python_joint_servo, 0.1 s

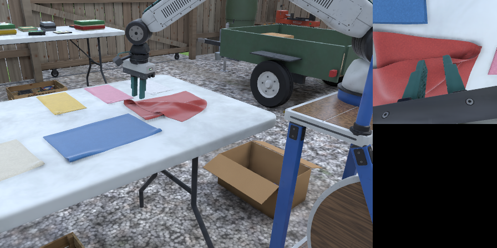R joints -43 55 69 -2 52 -62, 802 495 802, 7 3 -100, 96 28 8, 26. Camera -160 1045 1159, 71 -58 -40, -62 -78 2
arm.servo_j([-0.755, 0.965, 1.199, -0.037, 0.908, -1.082])
arm.gripper.move(0.026)

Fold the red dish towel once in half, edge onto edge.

arm.servo_j([-0.775, 0.897, 1.326, -0.032, 0.868, -0.906])
